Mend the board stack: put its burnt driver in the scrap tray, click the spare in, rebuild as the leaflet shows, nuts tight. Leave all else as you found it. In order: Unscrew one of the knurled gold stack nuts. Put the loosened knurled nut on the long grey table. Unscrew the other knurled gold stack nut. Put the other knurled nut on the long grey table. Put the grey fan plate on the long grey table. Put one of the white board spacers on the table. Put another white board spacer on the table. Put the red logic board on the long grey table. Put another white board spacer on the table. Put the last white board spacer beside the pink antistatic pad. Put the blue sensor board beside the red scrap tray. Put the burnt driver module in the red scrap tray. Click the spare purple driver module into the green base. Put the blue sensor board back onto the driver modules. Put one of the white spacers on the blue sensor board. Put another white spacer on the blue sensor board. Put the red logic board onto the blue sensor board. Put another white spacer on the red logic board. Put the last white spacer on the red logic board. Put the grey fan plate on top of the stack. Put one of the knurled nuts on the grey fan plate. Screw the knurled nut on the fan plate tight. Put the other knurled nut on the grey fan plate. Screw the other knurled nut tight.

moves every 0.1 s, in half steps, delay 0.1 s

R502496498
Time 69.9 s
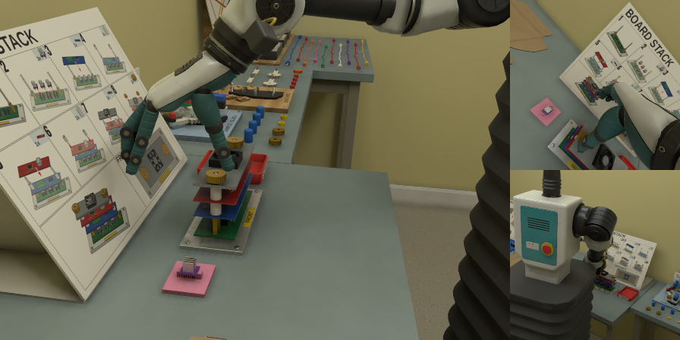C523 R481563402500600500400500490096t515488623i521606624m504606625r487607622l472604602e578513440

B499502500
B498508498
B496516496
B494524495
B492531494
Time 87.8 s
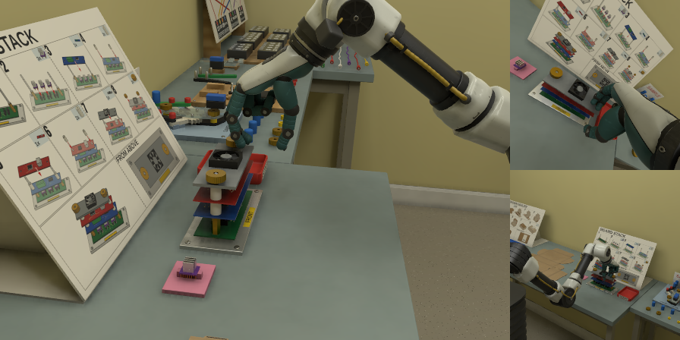C523 R507565432500600500401500516040t515517624i523576625m507569623r490540566l478539560e599555413

R499502525m500512503
R499502525m500513503
R497502525i499508502m500513503
R493502518i500511502
R491502516i500514502m500499500
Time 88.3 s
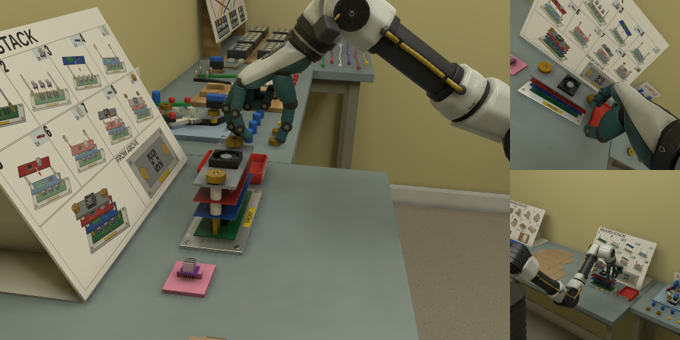C523 R507565438500600500401500516042t515517624i523567624m506582626r490540566l478539560e600553418

R482504514i501516502m500495499
R476504511i501518502m500494499
R474504501i502518502
R480498492i501508500
R492494483i500495500
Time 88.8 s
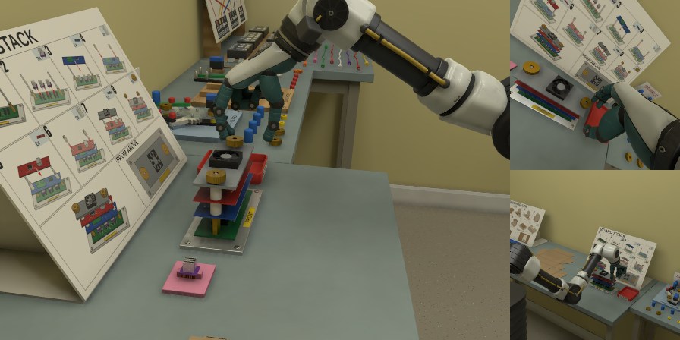C523 R502566441500600500401500516049t515517624i524585626m506577626r490540566l478539560e596550418

R501492475i500491500
R506494470i500492500
R508496472
R507498482i500495499
Ri500493499
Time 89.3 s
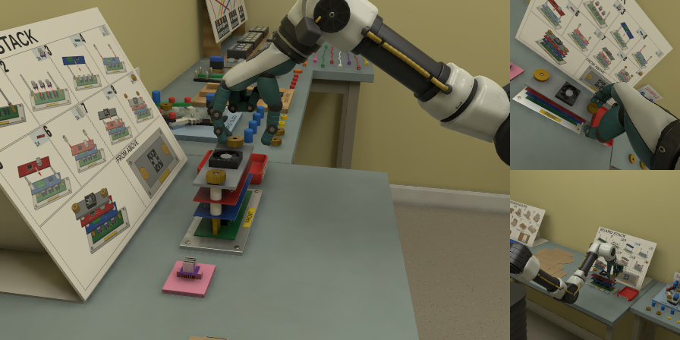C523 R502566436500600500401500517048t515517624i524581626m505579626r490540566l478539560e595551414

Ri499493499m501497499
Ri499493499m501496499
R505498495i499492499
Ri499491499m501495499
R505498487m501494499
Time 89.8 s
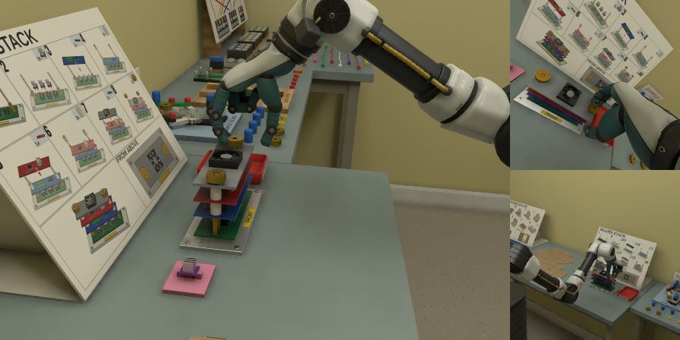C523 R501566436500600500401500517047t515517624i524579625m506579626r490540566l478539560e595551414

R506498480i499491499
R505498476m501492499
R508498478m501490498
R510498478i500499500m501488498
R512498481i500504501m500487497
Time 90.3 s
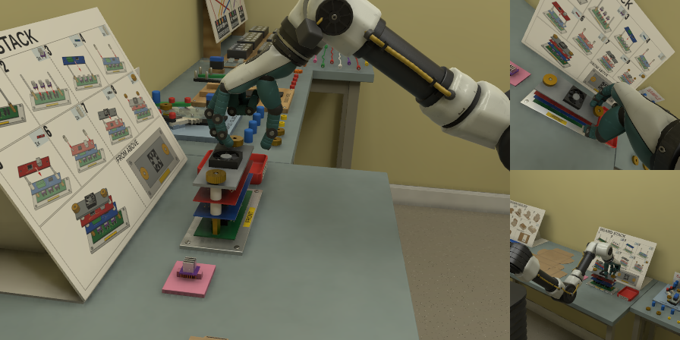C523 R501566432499600500401500516044t515517624i523570625m507582626r490540566l478539560e595552411

R520498486i500505501m499487497
R526498488i500505500m499489497
R527498494m499492498
R520498500i500501500m499502501
R510496510m499507502
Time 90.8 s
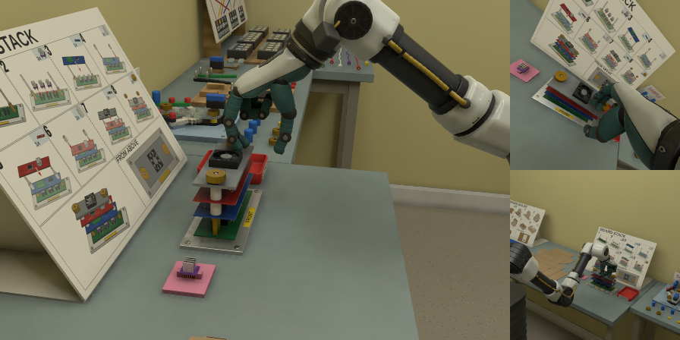C523 R506566429500600500401500516040t515517624i523576625m507568623r490540566l478539560e598555410

R504496522m500508502
R499496527
R496498531m499507502
R496500529m499510503
R497502525m499512503
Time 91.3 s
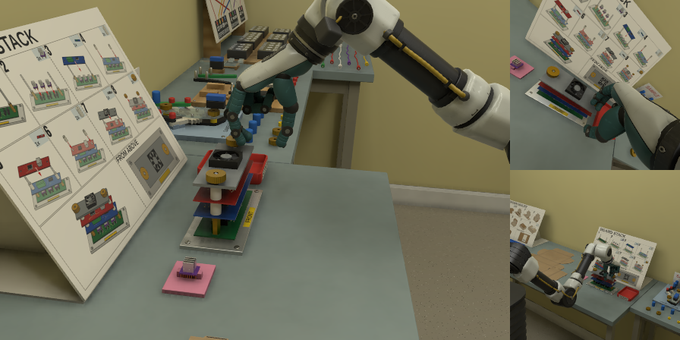C523 R507565434500600500401500516038t515517624i524573625m507568623r490540566l478539560e599554414

R499502525i499505500m499513503
R497502525i499509501m500513503
R493502518i500512502m500509502
R491500516i500515502m501498500
R482500512i500518502m501494499
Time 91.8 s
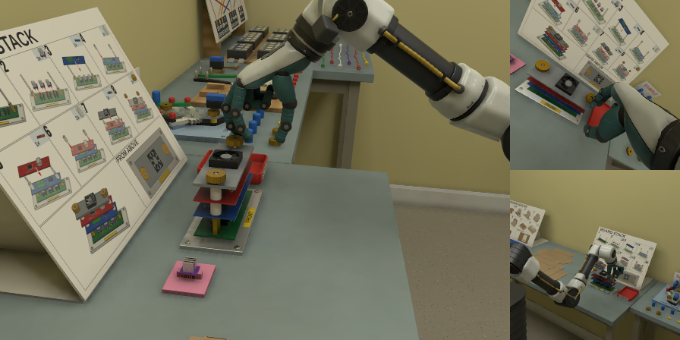C523 R507565439500600500401500516042t515517624i523566624m506583627r490540566l478539560e600553419

R473500510i501519502
R474498501i502518501
R480496494
R493494485i501495500
R501494475i500490500
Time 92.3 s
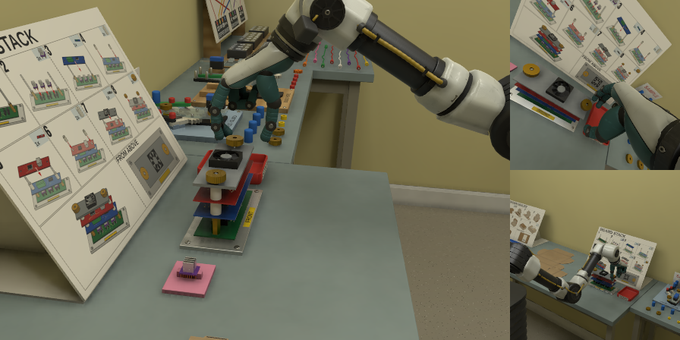C523 R501566441500600500401500516050t515517624i524587625m507577625r490540566l478539560e595550418

R506496470
R506496470
R507496474i500495500
R505498473i500493500
R505498474i500493499m500495499
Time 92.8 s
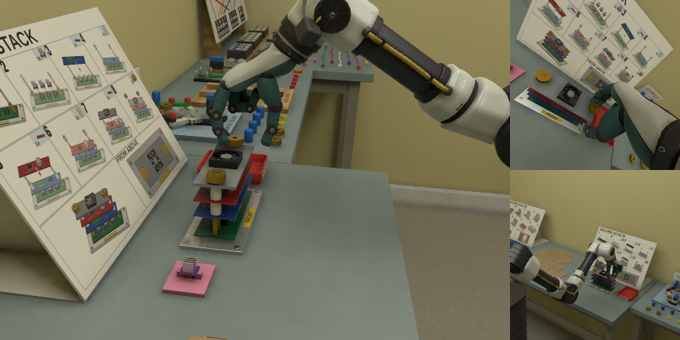C523 R501566435500600500401500517048t515517624i524579626m506581626r490540566l478539560e595551413

R505498476i499495499m500492499
R508498478i499500500m500490498
R512498481i500502500m500488498
R521498483m500488497
R528498486m500488498
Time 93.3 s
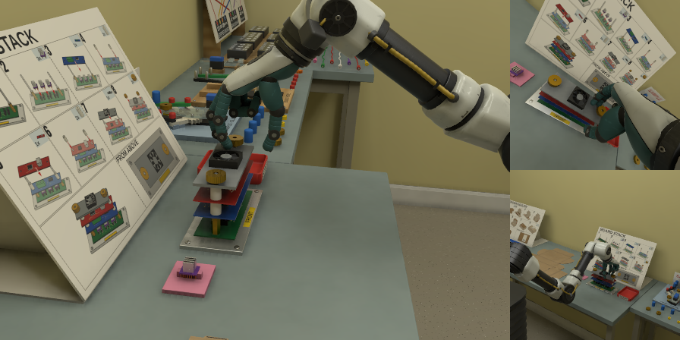C523 R502565430500600500401500516046t515517624i523575625m507581626r490540566l478539560e595553410

R527498494i500501500m499490498
R521498502
R511496512m500504501
R504496522m500506501
R499496527m500506501
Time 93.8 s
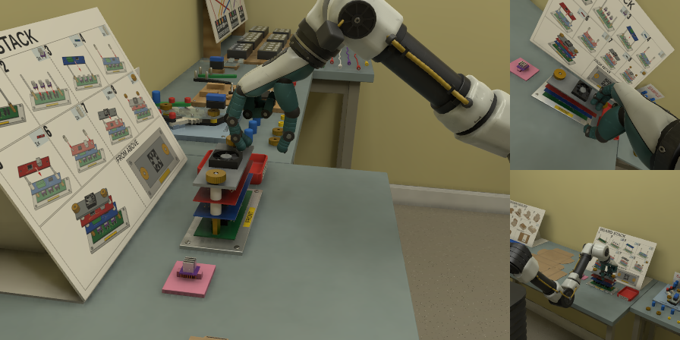C523 R507566430500600500401500516041t515517624i524576625m506570624r490540566l478539560e599556411

R496498529m500508502
R496500529m499511503
R497502523m500512503
R497502525m500514504
R497502523i499509502m500513504
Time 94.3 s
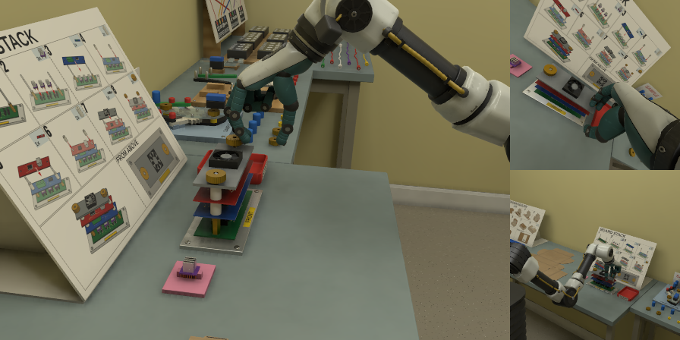C523 R507565436500600500401500515038t515517624i524568624m506572624r490540566l478539560e599554416

R494502520i499512502m500510503
R489500517i500515502m500499500
R482500514i500517502m500494498
R473500510i501519502
R473500499i502517501m500496499
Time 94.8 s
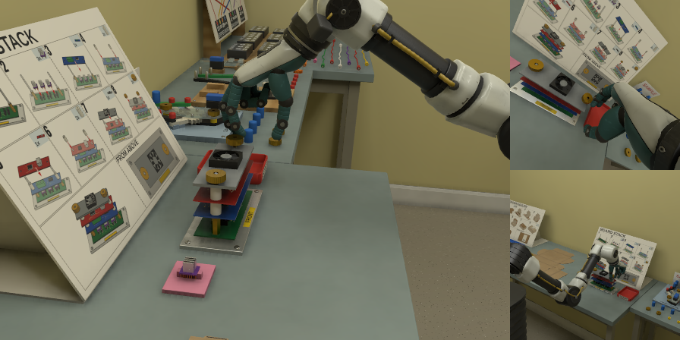C523 R505565442500600500401500516044t515517624i522574625m506579626r490540566l478539560e598551419

R480496492i501506500
R495494485i501494500
R501494477i500491500
R506496470i500492500
R506496470
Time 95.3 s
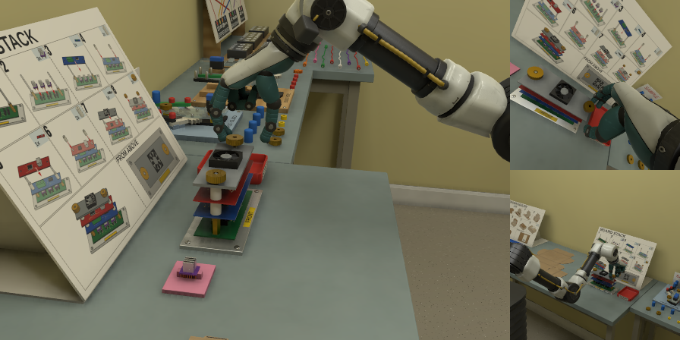C523 R501566438500600500401500516046t515517624i524580626m506577625r490540566l478539560e595550416

R506496480i500495499
Ri500493499
Ri500493499m501497499
Ri500493499m501496499
Ri499493499m501495499
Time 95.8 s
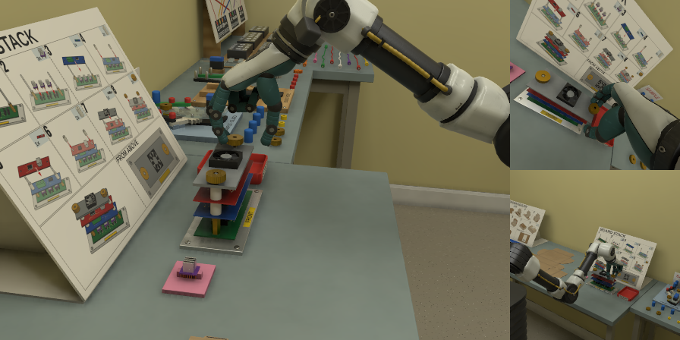C523 R501565436500600500401500516047t515517624i524579625m506580626r490540566l478539560e595551414

Ri499492499m501494499
Rm501493499
R507496496i499492499m500492499
R506496491i498492499m500492499
R507496482i498491499m500491498
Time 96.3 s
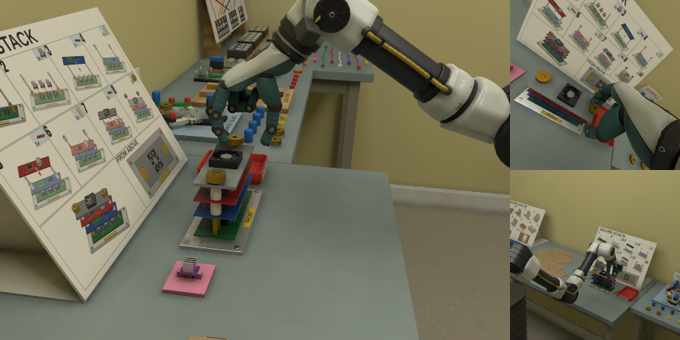C523 R501565435500600500401500516047t515517624i524578625m506580626r490540566l478539560e595551414

R506496478m501490498
R508498478
R506498478m500486497
R502498479i501504501
R493498487i501506501m498488497
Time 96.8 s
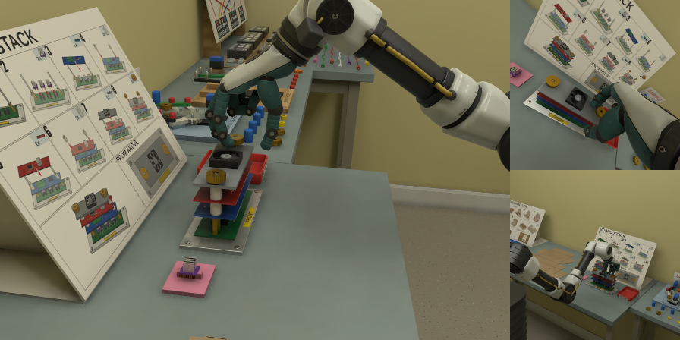C523 R501565430500600500401500516041t515517624i523569624m508576625r490540566l478539560e595552410

R486498493i501506501
R481498506m499498500
R482496522m500503501
R493496544m500507502
R508496560m500508502
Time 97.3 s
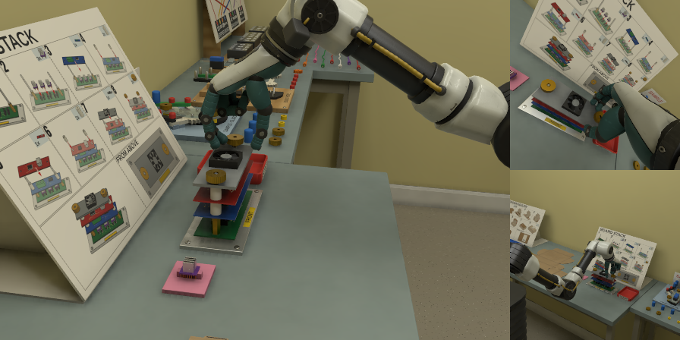C523 R497565432500600500401500516040t515517624i524576626m506569624r490540566l478539560e592550409

R523496550
R530496525
R525496495
R516496478
R506496470
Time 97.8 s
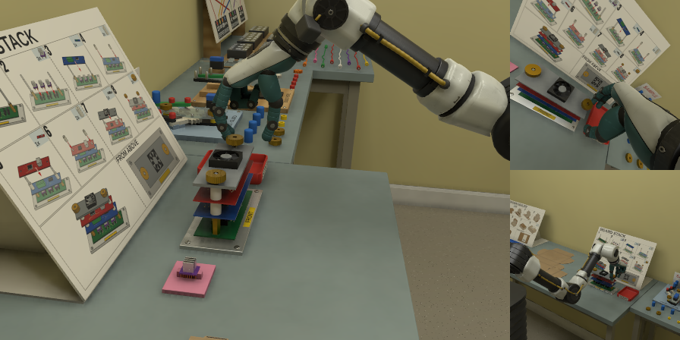C523 R502565440500600500401500516045t515517624i523579626m506576625r490540566l478539560e596550417

R501498463
R500498459i502493499
R503496463i501490499
R501496465i500491499
R499498467m502492498
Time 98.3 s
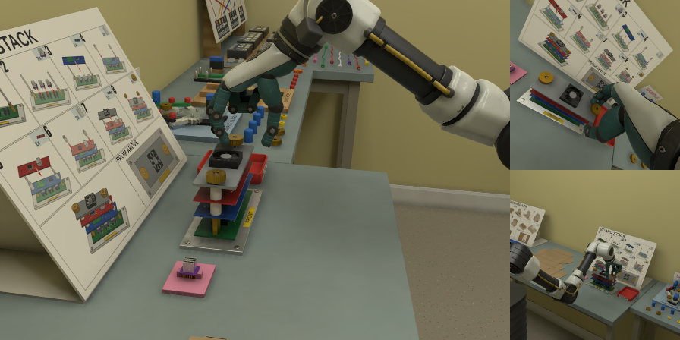C523 R502565433500600500401500517048t515517624i524576625m505584627r490540566l478539560e595552412

R493498475i500501500m502489498
R487498486m501491498
R480498504
R482496520i500502500m499501500
R488496531500514500500m499503501
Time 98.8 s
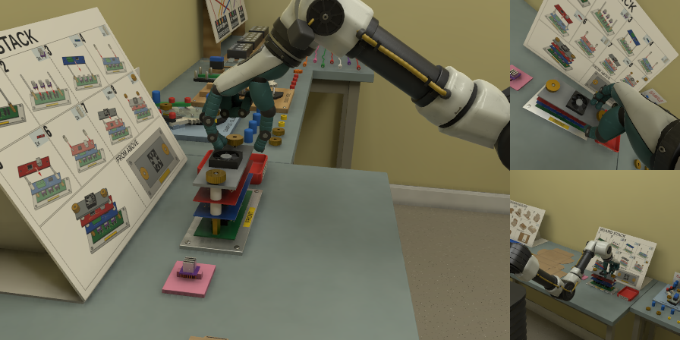C523 R498566430500600500401500516042t515517624i524575625m507573624r490540566l478539560e592551408

R496498531500532502500
R500498520500564500500
R502498508500588500500
R502494498502568502500
R501494496504530501500
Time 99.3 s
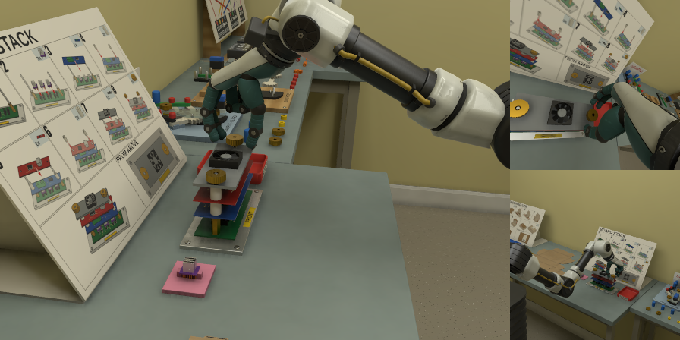C523 R497566436500600499420501560044t515517624i524576625m506576625r490540566l478539560e589548405

R502496500502506500500
hold
hold
Rt500505500i500496500m500495500
hold
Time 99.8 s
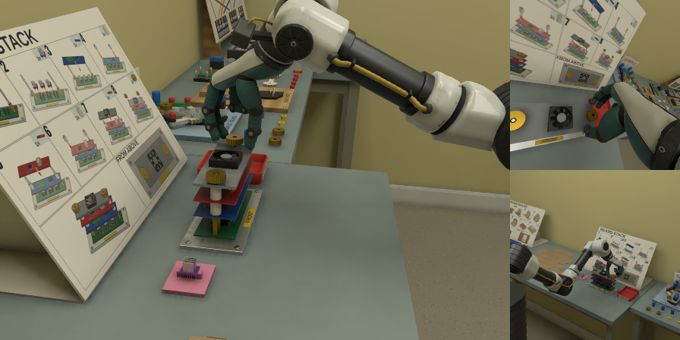C523 R497566437500600500423500564044t515517624i524576625m506576625r490540566l478539560e588548402

Rt500505500i500496501m500495500
Rt500504500i500496501m500495500
Rt500504500i500496500m500495500
Rt500504500i500494500m500495500
Rt500504500i500494500m500495500
